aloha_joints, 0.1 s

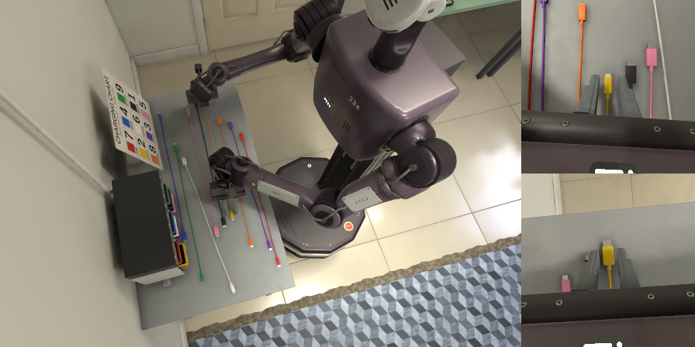R joints -17 25 12 100 -27 -91 125, 342 -473 35, -11 -46 -88, -97 23 0, 21. L joints 30 -6 -63 63 -7 -105 136, 451 -12 39, 16 54 -83, 96 -29 -1, 21. Torso joints 812. Base. Camera 566 312 1255, -21 -30 -93, -88 48 4
[0.522, -0.103, -1.104, 1.094, -0.129, -1.834, 2.378, 0.19, -0.289, 0.444, 0.210, 1.741, -0.475, -1.590, 2.175, 0.19, 0.812, 0.000, 0.000, 0.000]

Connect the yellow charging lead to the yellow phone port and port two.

[0.549, -0.126, -1.181, 1.015, -0.127, -1.805, 2.399, 0.19, -0.288, 0.463, 0.179, 1.710, -0.457, -1.559, 2.191, 0.19, 0.812, 0.000, 0.000, 0.000]
